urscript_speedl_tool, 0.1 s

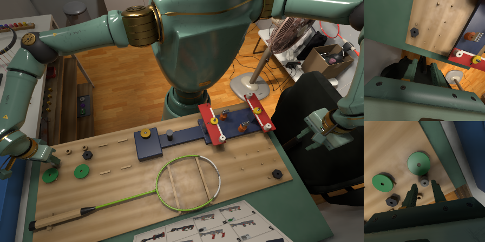R -482 680 198, 0 100 1, -99 0 10, 35. L 438 541 233, 1 100 1, -36 0 93, 35. Base. Camera 733, 3 87 49, 100 -3 0

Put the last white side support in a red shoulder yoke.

speedl(in_tool([0.002, 0.009, 0.076, 0.00, 0.00, 0.00]), a=5) # right
rq_move(173) # right
speedl(in_tool([0.000, 0.000, 0.000, 0.00, 0.00, 0.00]), a=5) # left
rq_move(173) # left
set_base([0.000, 0.000, 0.00])
